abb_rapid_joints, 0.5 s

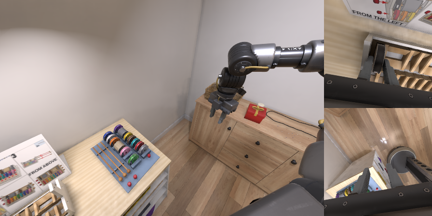R joints 131 56 -129 116 -77 17 44, 445 -415 401, 0 0 -100, -98 -18 0, 40. L joints 72 59 -121 52 -51 21 -62, 414 656 81, -9 -5 -99, 45 -89 0, 25. Torso joints 924. Base. Head -19 39. Camera 131 -29 811, 73 -25 -63, -33 -94 0
T_ROB_R: MoveAbsJ [130.6,55.7,-129.5,116.4,-76.6,17.2,44.4], vmax, fine, tool0;
T_ROB_R: g_MoveTo 40.1;
T_ROB_L: MoveAbsJ [71.6,59.3,-120.5,52.4,-51.2,20.9,-61.9], vmax, fine, tool0;
T_ROB_L: g_MoveTo 24.8;
Set_torso [924.4];
Set_base [0.0,0.0,0.0];
Set_head [-19.2,39.4];

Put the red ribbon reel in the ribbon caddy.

T_ROB_R: MoveAbsJ [130.7,55.8,-129.5,116.5,-76.6,17.2,44.4], vmax, fine, tool0;
T_ROB_L: MoveAbsJ [77.5,63.3,-120.2,59.4,-55.1,17.7,-63.6], vmax, fine, tool0;
T_ROB_L: g_MoveTo 22.6;
